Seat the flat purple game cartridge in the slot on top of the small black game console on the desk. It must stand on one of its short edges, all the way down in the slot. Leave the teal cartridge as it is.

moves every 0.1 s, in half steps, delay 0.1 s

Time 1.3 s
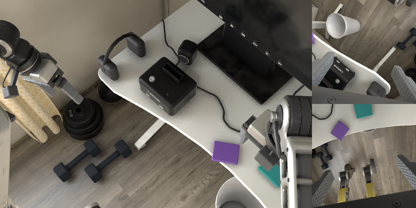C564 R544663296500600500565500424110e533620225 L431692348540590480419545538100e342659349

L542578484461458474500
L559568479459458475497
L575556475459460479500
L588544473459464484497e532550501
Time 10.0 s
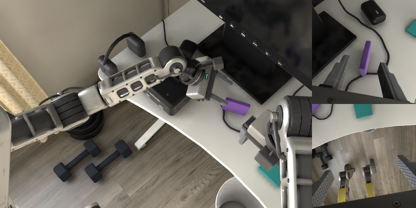C564 R544663296500600500565500424110e533620225 L539718360571569490475512404050e434689338

L512508498480488497500
L506504499492494498500
hold
hold
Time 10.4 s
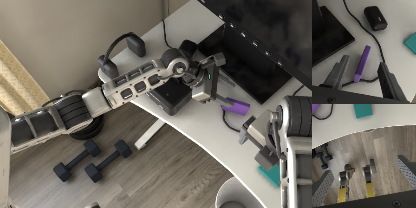C564 R544663296500600500565500424110e533620225 L542720360574566488484500401050e436688336

hold
L503510501
L507522501
L512532498
L516536496500500500493
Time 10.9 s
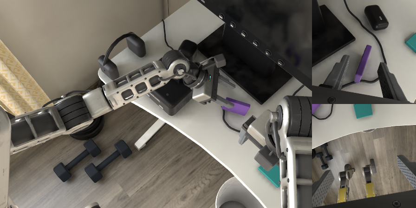C564 R544663296500600500565500424110e533620225 L542722360574566488484500401050e437688335

L514534497
L511530499500500500490
L509522500
L506514499
